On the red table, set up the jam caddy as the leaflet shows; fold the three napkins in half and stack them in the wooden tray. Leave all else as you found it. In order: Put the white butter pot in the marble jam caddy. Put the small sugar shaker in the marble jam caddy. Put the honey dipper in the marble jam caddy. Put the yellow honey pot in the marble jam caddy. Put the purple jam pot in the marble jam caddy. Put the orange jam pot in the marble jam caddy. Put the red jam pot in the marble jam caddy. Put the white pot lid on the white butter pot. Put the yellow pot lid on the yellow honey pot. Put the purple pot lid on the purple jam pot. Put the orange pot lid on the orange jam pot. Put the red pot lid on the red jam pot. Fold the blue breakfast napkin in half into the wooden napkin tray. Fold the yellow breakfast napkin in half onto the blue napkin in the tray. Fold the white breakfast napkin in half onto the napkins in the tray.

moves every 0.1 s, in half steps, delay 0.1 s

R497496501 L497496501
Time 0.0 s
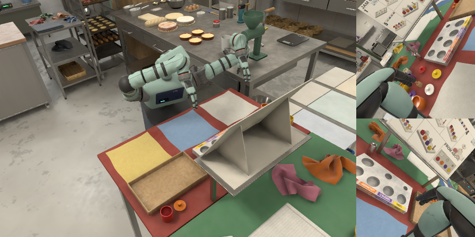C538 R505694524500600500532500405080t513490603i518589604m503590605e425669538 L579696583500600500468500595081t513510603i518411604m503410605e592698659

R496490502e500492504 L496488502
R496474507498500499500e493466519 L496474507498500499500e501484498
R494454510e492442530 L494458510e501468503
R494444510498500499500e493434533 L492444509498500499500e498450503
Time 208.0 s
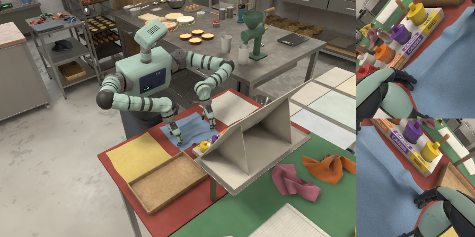C538 R480742510488597519553523418065t513501604i518580605m504578605e407666501 L525742539487597519447477581068t513499604i518416604m503423605e562693611

R499496497i500502500 L502496501i500503501
R500490500i500498500 L501490503i500504501
R497484505500500500500t500504500i500494501m499500500 L498484503500500500500t500496500i500506501m499500500
R491486511492500493500t500505500i500493500m500490500 L492484509491502495500t500495500i500506500m500505499
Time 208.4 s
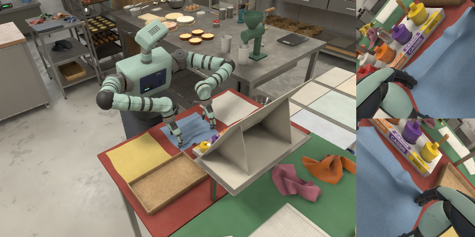C538 R480741510487597520553523418068t513502604i518580605m503586605e406665501 L526741539487597520447476581068t513499604i518421605m503417606e562691611

R485490517485500489500t500506500i500493500m500488500 L487490518484502491500t500494500i500508500m500510499
R483496520483502490500t500506500i500494500m500488500 L486496520481502489500t500494500i500505500m500511500
R486500520481502489500t500506500i500492500m500488500 L487500518482502487500t500495500i500507500m500512500
R488504516481502489500t500505500m500489500 L488504516484502488500t500495500m500510500
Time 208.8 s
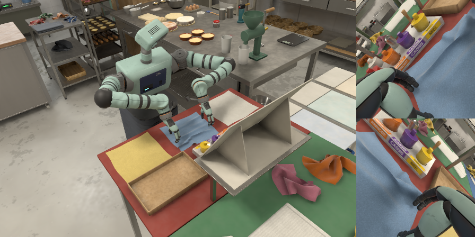C538 R478740513496600507554508416049t513509604i518571605m503570605e405663501 L523740542496600507447492584050t513492604i518429605m503430605e563692615

R489508515484502491500t500505500i500495500m500495500 L489508515484502491500t500495500i500505500m500505500
R492512509492502493500i500495500m500497500 L492512509491502495500t500496500i500505500m500503500
R496514507t500499500i500499500m500499500 L494514506t500496500
R497512505t500507499i500495499m500496499 L496512502t500493499i499505499m500504499
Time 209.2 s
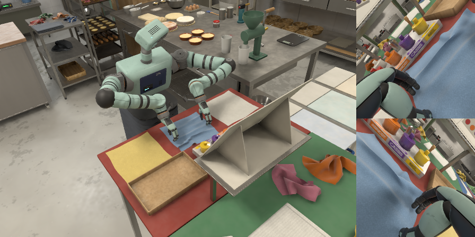C538 R476743515501600500553499415039t513513604i518565605m503564605e406664501 L522743544500600499448501585039t513487604i518435605m503436605e564695616

R499510502t500502500i500499500m500499500 L499510502t500499500i500502500m500501500
R497506501t500506500i500496500m500498500 L499506502t500495500i500504500m500502500
R497502501t500499501i500501501m500501501 L499504502t500502501i500499501m500498501
R499500502m500501500 Lm500498500
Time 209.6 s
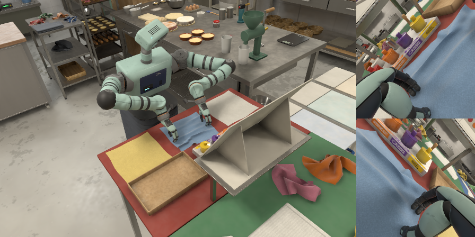C538 R476744515501600500553499415033t513517604i518562605m503563605e407665501 L522744544500600499448501585033t513483604i518438605m503438605e564696616

Li500498500
Rm500501500 Lt500503500
Rt500497500
Lt500504500
R497502501
Rt499497500 L497502501
R499504502t499496500 Lt500504500
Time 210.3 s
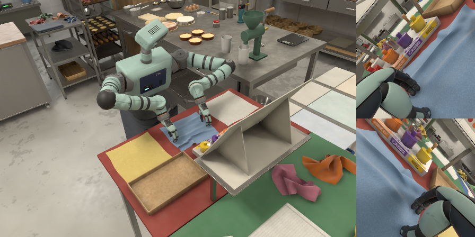C538 R476744515501600500553499415034t513516604i518564606m503563605e407665501 L522744544500600500448500585035t512484604i518437605m503437605e564696616

Rm500501500 Lm501498501
L499504502
Rt500496500 Lt500504501
L496504502500500500500
Rt500495501m500502501
L499504502t500505501m500498501
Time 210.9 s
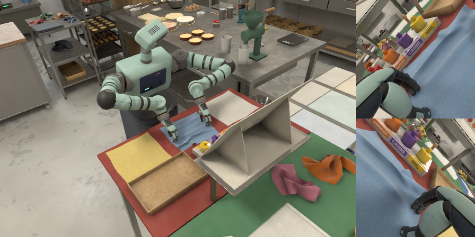C538 R476744515501600500553499415034t513516604i518564606m503563605e407666501 L522744544500600499448501585035t513484605i518436605m504437605e563696616

hold
Lt500506501
hold
Rt500494501 L497504501
Ri500500499
Lt501506500
R497504501t500494500 L498504503
Ri500500501 Lt501507500m499498500
R497504501501500503500t500493500i500500501 L499504502502500501500
R497502501502500504500 L499504502503500502500
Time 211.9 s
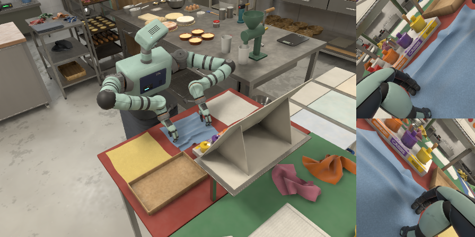C538 R476744515501600500553500415035t513515604i518564605m503563605e407665501 L522744544500600499448501585036t513485604i518436605m504436605e563696616

Rm500503501 L498504503503500502500
Rt500501500i500498500m500501500
R497504501t501509499i500495499m500498499 L499504502t500495499i500503500m500501500
Rt501515498i500491498m500496499 Lt500485498i500507499m500504499
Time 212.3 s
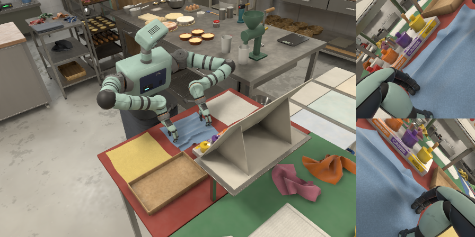C538 R476744515500600501553501415040t512511605i518564606m504564605e407665501 L522744544499600501448499585043t513490605i518436605m503435605e563696616

Rt501518497i499488498m500495499 Lt501477496i500513498m500506499
Rt501511498i499490499 Lt501479495i500514497m500507499
Rt500503500i500492499m500497500 Lt501490498i500511498
R496502502502500501500t499498501 Lt499515503i500494501m500495501
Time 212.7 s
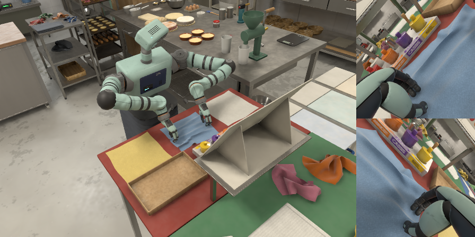C538 R477745515500600501553501415019t514527602i517560605m504559604e407665501 L522745543499600501448499585013t514468601i518445604m503441604e563696616

Rt499496502i500495500 Lm500494502
Rm500499501 Lm500494502
Rt500497501i500497500 Li500492501m500495502
R499504502i500496500m500498501 Lt500504500i500493501
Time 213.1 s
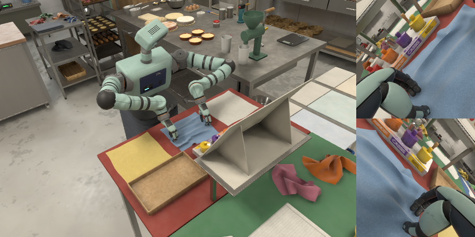C538 R476744515500600501553501415022t513523604i518559606m504557605e407665501 L522744544499600501448499585032t513483604i518440605m503438605e563696616

Lt500504500i500493501m500495501
Li500493501m500495502
Lt500501500i500493501m501494502
Rt500505499i500492498m500497499 Lt500494500i500502501m500502501
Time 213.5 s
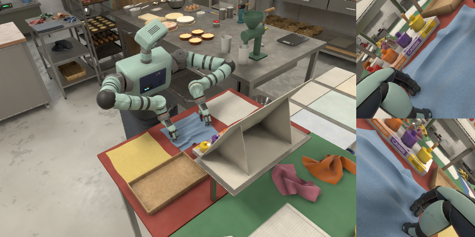C538 R476744515500600501553501415023t513522604i518559606m504557606e407665501 L522744544499600501448499585037t513487604i518438605m503437605e563696616

Rt501516495i499485496m500493498 Lt500494500i500504500m500504500
Rt503526489i499478492m500489496 Li500505500m500505500
Rt503526487i499477491m500490496 Lt500495500i500506500m500505500
Rt502518491i500486494m500491497 Lm500504500
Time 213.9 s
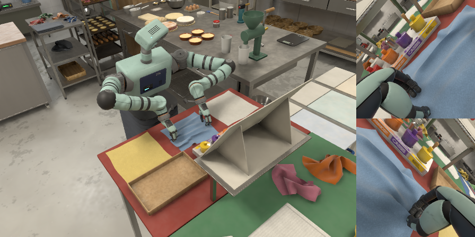C538 R476745515500600501553501415000t514537600i517547603m504548602e407666501 L522744543500600501448499585027t513481604i518442605m503442605e563696616

Lt500496500i500506500m500505500
R497502501t502518491i500485493m500494498 Lt500496500i500501499m500505500
R499504502t502518491i497484493m501494498 Lt500496500m500505500
Rt502518491 Lt500496500m500505500
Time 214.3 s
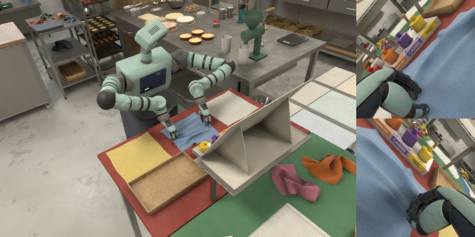C538 R476745515500600501553501415000t514539600i522546603m504544602e407666501 L522744544500600500447499585020t513476605i518441605m503448605e564696616

Rt502518491i494484494m500495499 Lt500496500i500501500m500505500
Ri497483492m500494498 L499506502t500495500m500501500
R497506498t503519490i497482492 Lt500495500i500499500
Rt504520489i497482491m501493497 Lt500494500
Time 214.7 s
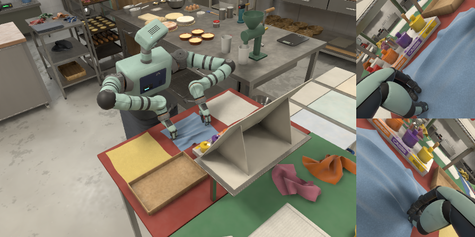C538 R477745515500600501553501415000t513539600i519545604m503544603e407666501 L522744544499600501448499585016t513473605i518442605m503448605e563696616

Lt500494500
R498506499i497481491 Lm500501500
Rm500492497 Lt501488496i500507499m500504499
Rt503521488 L501506498t502476489i500516495m501509496
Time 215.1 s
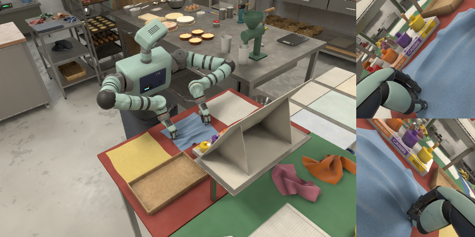C538 R477745515500600501553501415000t513539601i519545604m504544603e407666501 L522744544499600501448498585012t513470605i518443605m503449605e563696616

Ri497481490 L501504498t504466481i499522492m501512494
R496506500t504522488m501492496 Lt503475485
L497500501t503482489i499513495m500506498
R497504501i497481490 Lt500513505i501495502m499496503
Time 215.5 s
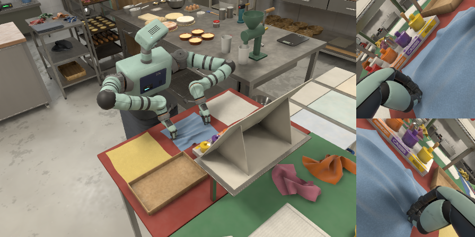C538 R476745515500600501553501415000t513539601i519544605m504544604e407666501 L522745544499600501448499585000t513455599i517451603m504456602e563696616

R499498502500500500500 L499498502t500508505i501499502m499500503
Lt500506504m500501502
Lt500501502i500501501m500503501
Rt503523487 Lt500497501i500502501m500504501
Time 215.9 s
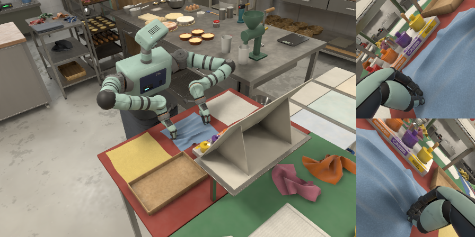C538 R477744515500600501553501415000t513539601i519545605m505544604e407665501 L522744544499600501448499585000t513463604i518451605m503457605e563696616

Li500503500m500504500
L499498502t500507500i500499500m500492500
Ri497480490m499491496 L498492503t500510500i500498500m500489500
Ri497480489 L496488502t499505499i500502500m500494499
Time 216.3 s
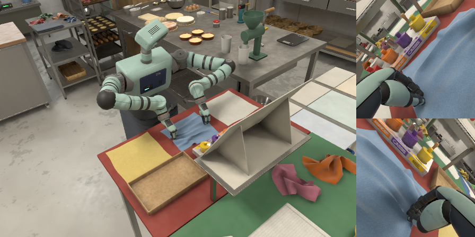C538 R477744515500600501553501415000t513539602i519545605m504544604e407665501 L522744544499600501448498585003t513466605i518451605m503452605e564695616

Ri497479489 L494490499498498499500t499507499i500497500m500496500
Rm502491496 L492494498t500510500i500492500m500493500
Rt505523487 L494496499500500500500t500515500i500485500m500487500
Lt500518500i500483500m500485500
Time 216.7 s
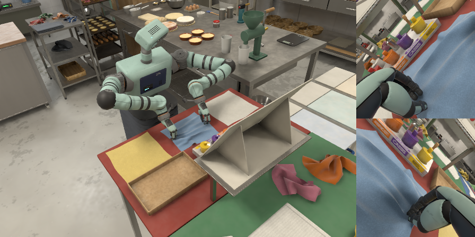C538 R477744515500600501553501415000t512539602i518544605m503543604e407665501 L521743543499600501447499585021t513477605i518444605m503443605e563694615

Rt504523486i497479489m501491495 Lm500488500
Rm501490495
hold
hold
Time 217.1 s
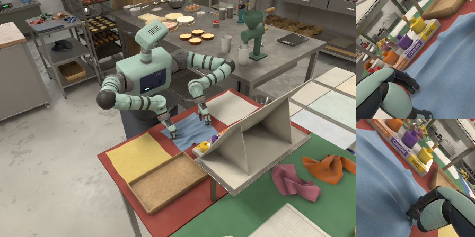C538 R477744515500600501553501415000t514539602i520544605m507544605e407665501 L521743543499600501447499585046t512490604i518432605m503431605e563694615

hold
hold
Rt503524486 L499502502
L499510502498500499500
L499512502
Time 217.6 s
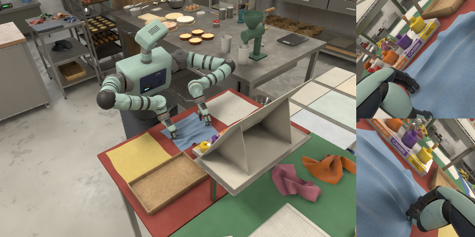C538 R477744515500600501553501415000t514540602i520544605m506544605e407665501 L521744543500600500447500585047t512490604i518432605m503431605e563695615

L499512502
L499512502
R500502500 L499510502i500499500
L499508502
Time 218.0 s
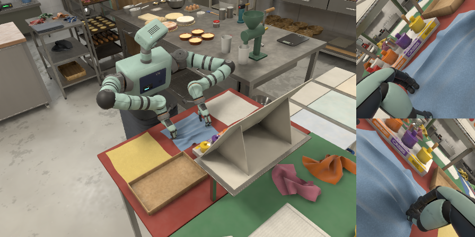C538 R476744515500600501553501415000t514540602i520544605m506544605e407665501 L521744543500600500447500585047t512490604i518432605m503431605e563696615

hold
L499506502m501500501
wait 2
L499504502
Lt501499501i500499501
hold
Lm500500501
hold
Lt501500500
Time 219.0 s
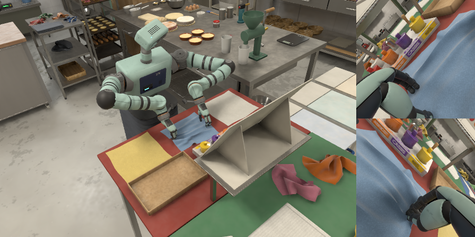C538 R477744515500600501553501415000t514540602i520544605m506544605e407665501 L521744543500600499447501585044t513489604i518435605m503432605e563696615

Lt500497499i500504499m500505500
Li500505499
Lt500495500m500505500
Lt500495500i500505500m500501500
L498506503503500502500i500504500
Lt500495500i500504500
Lt500495500i500505500m501500500
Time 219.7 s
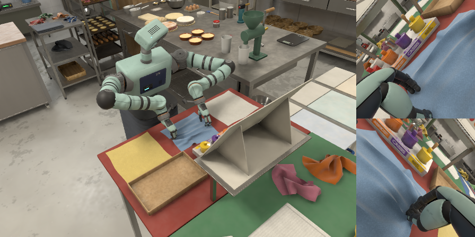C538 R476744515500600501553501415000t514540602i520544605m506544605e407665501 L521744543500600500447500585039t513487605i518439605m504432605e563696615

Lt500495500
Lt500494500
Li500501500
Lt500494500
Lm499500500
Lt500493499
Lt501490498i500507499m500503500
Lt502477494i500515496m500507499
Lt503469488i500523493m500511498
